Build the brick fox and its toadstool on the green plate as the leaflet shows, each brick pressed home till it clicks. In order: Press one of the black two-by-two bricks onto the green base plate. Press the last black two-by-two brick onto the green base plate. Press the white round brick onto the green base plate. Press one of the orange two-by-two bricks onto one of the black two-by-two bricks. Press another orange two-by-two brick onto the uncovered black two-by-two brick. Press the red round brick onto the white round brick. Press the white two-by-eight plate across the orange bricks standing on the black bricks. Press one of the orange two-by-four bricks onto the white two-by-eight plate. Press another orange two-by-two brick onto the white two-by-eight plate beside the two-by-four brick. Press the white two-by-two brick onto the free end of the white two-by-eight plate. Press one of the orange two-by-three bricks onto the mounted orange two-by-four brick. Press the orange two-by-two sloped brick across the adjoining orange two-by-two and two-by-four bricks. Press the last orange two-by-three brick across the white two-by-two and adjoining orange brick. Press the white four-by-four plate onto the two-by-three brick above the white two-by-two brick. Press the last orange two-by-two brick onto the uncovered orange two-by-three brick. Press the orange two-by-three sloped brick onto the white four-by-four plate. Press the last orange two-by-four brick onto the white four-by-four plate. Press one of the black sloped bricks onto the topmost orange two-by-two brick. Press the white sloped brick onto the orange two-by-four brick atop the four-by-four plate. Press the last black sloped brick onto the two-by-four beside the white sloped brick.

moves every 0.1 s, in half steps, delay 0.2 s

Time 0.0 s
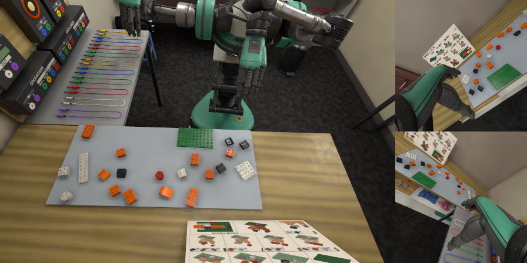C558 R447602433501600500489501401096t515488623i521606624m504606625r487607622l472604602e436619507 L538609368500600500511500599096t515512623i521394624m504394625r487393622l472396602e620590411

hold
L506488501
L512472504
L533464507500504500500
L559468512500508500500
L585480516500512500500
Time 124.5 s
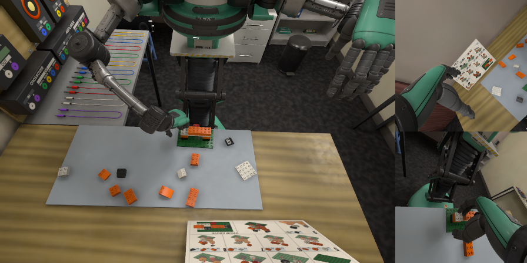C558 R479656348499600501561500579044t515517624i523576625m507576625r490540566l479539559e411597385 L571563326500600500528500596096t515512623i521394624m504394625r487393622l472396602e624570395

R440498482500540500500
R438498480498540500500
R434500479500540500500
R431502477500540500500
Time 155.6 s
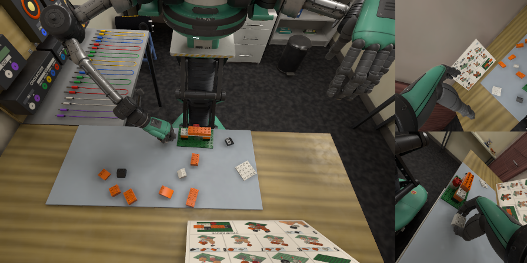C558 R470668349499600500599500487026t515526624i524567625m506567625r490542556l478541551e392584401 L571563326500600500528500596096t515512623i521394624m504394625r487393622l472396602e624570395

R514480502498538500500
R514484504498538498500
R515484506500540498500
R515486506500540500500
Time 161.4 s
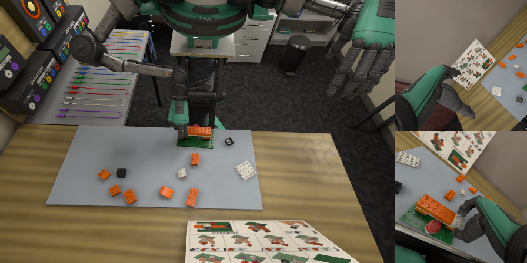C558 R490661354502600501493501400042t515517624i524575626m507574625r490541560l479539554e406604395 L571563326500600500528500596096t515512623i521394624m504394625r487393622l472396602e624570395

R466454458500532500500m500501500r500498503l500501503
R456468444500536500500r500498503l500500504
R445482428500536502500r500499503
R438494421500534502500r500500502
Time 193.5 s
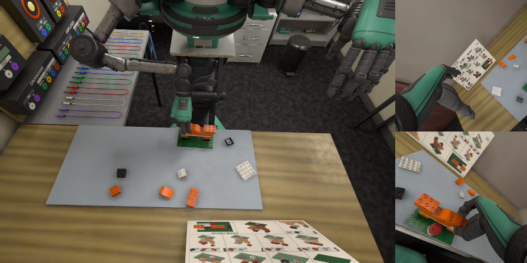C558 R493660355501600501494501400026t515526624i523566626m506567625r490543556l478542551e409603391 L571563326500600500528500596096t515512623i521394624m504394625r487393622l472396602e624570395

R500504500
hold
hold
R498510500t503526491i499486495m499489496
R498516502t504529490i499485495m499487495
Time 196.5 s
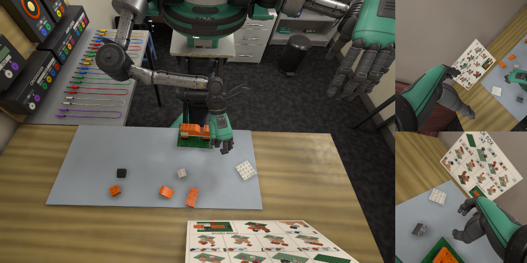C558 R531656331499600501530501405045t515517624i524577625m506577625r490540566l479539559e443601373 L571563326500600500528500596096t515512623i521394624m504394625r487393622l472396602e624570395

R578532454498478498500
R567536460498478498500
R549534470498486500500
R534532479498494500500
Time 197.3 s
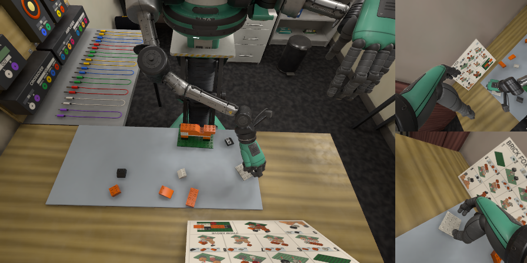C558 R555668317500600500549500413045t515517624i524577625m506577625r490540566l479539560e468601375 L571563326500600500528500596096t515512623i521394624m504394625r487393622l472396602e624570394

R500500500
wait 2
Rt500499501i499502501m500499500
Rt500493502i498509502m499491497
Rt500483501i495518501m499475480
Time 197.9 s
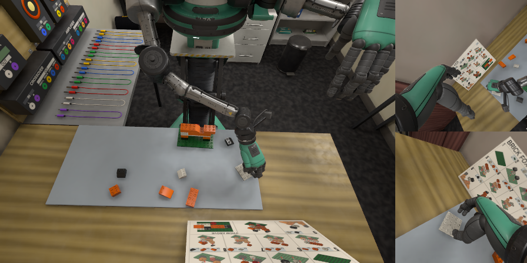C558 R555669317500600500549500413046t515516624i524577625m506577625r490540566l479539560e468602375 L571563326500600500528500596096t515512623i521394624m504394625r487393622l472396602e624570394

Rt500476499i493524498m500468460
Rt500478497m500479460
Ri496511497m501491473
Rm501499488
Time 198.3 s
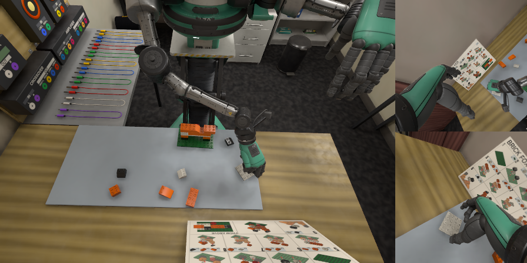C558 R555669317500600500549500413065t515493624i517601625m505545588r490540566l479539560e468602375 L571563326500600500528500596096t515512623i521394624m504394625r487393622l472396602e624570394

Rm501499494
Rm500500496
hold
Rt500509502i499490502
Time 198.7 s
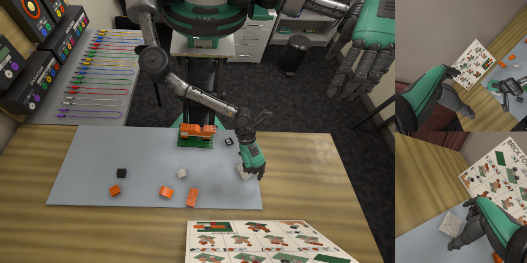C558 R555669317500600500549500413072t515488623i515605623m506544575r490540566l479539560e468602375 L571563326500600500528500596096t515512623i521394624m504394625r487393622l472396602e624570394

R500502500t500515502i499485502
R500506500t500515500i500483496
R500510500t500512495i500488491
R498510502t500510488i500494491
R498510502t500505493i500496492
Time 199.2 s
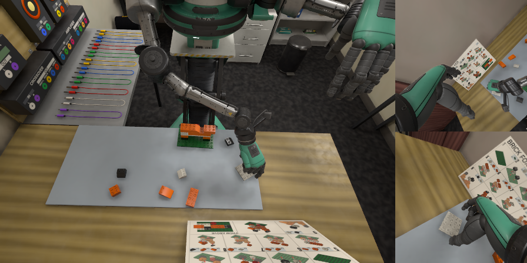C558 R555669317500600500549500413048t515503624i515588623m506544575r490540566l479539560e469602375 L571563326500600500528500596096t515512623i521394624m504394625r487393622l472396602e624570394

R498510500t500502495i500497495
R500510500t500502499i500499500
R498512500t500506497i500497501m500500498r500500499l500500499
R498518500t500502496i500500499m500500499r499500500l501500500
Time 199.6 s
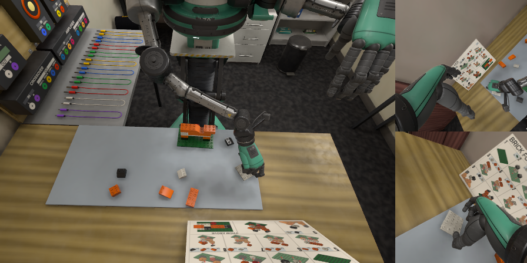C558 R555672317500600500549500413038t515510615i515581613m506544575r490540566l479539560e469603376 L571563326500600500528500596096t515512623i521394624m504394625r487393622l472396602e624570394

R500526500t500501500i500498499l501500500
R500530500t501503501i501495498m500500498r500501498l500500499
R500528500t500499499i500501499m500500501r500500501l500500501
R500522500r500500501l500500501
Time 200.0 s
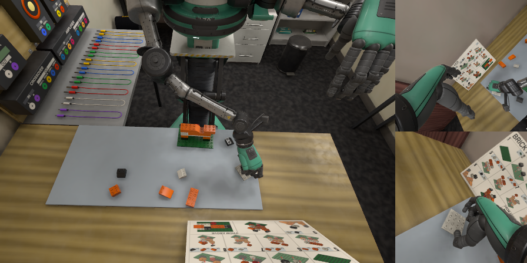C558 R555677317500600500549500413033t515513614i515579613m506544573r490540565l479539559e471605377 L571563326500600500528500596096t515512623i521394624m504394625r487393622l472396602e624570394

R500518502l500500501
R500514502t500499499
R500508500
R500504500i500499500
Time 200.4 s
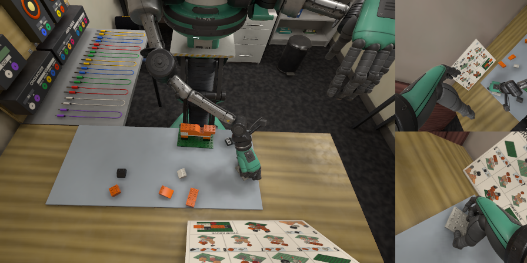C558 R555681317500600500549500413035t515512611i515582612m506544574r490540566l479539560e473606379 L571563326500600500528500596096t515512623i521394624m504394625r487393622l472396602e624570394

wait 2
R500504500t500502500i500497500
Rt501505499i501494499m500500498r500500498l501500498
R500506500m500500497r500500497l501500497
hold
Rm500500497r500500497l500500498
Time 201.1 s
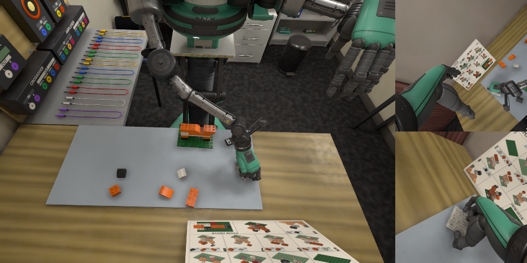C558 R555681317500600500549500413036t515512611i515582612m506544573r490540565l479539558e473606379 L571563327500600500528500596096t515512623i521394624m504394625r487393622l472396602e624570394

R500506500
hold
Rt500505500m500500498r500501499l500501499
R500500500
R500496500e497492493
R500488500
R498480500t501507499i501493499m500500499r500501498l501500499
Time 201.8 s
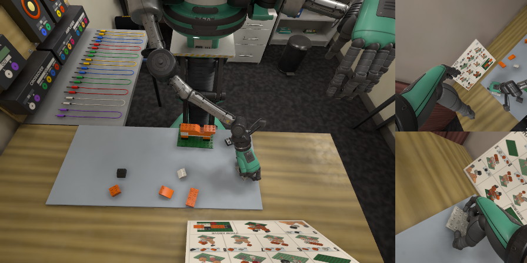C558 R555681317500600500549500413036t515512611i515582612m506544568r490541561l478540556e473606378 L571563326500600500528500596096t515512623i521394624m504394625r487393622l472396602e624570394

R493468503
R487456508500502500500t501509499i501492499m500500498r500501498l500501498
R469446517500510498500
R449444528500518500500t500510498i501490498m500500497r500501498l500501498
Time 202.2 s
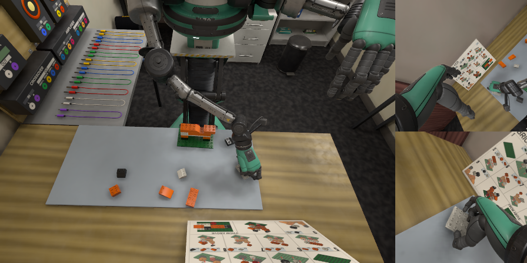C558 R554677317500600500549500413036t515512611i515581612m506544567r490541560l479540555e468604376 L571563326500600500528500596096t515512623i521394624m504394625r487393622l472396602e624570394

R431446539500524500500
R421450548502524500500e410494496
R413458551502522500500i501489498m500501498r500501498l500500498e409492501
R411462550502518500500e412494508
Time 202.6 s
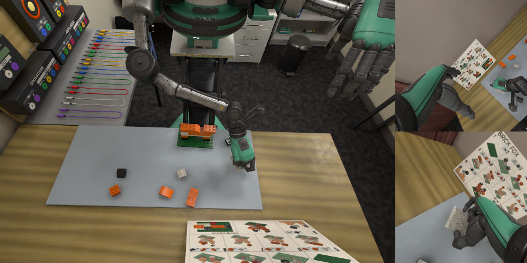C558 R543665324501600499537499407035t515513611i515582612m506544564r490542558l478541553e450603374 L571563326500600500528500596096t515512623i521394624m504394625r487393622l472396602e624570394

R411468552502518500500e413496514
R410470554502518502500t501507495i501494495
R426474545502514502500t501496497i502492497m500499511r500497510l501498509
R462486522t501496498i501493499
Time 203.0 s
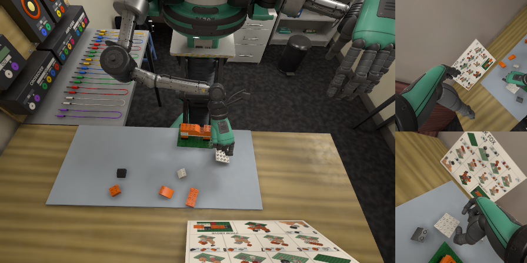C558 R524657335501600499524499403021t515522609i516571610m506545563r490543556l478541551e432602377 L571563326500600500528500596096t515512623i521394624m504394625r487393622l472396602e624570395

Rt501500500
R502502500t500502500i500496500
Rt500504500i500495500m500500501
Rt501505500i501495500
